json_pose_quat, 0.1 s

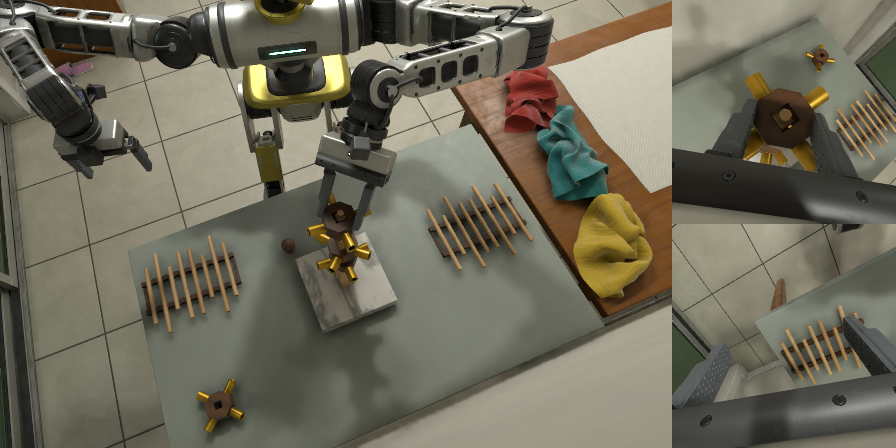R 277 -374 251, 0 0 -100, 0 100 0, 110. L 501 57 363, 61 -36 -71, -50 -86 0, 51. Base. Camera 810 37 1005, -42 2 -91, 12 99 -4
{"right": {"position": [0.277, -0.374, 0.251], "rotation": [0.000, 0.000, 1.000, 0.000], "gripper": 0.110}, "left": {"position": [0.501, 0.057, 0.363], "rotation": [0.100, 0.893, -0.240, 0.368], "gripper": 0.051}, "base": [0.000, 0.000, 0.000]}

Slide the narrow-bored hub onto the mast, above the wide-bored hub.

{"left": {"position": [0.500, 0.058, 0.361], "rotation": [0.097, 0.895, -0.242, 0.363], "gripper": 0.041}}
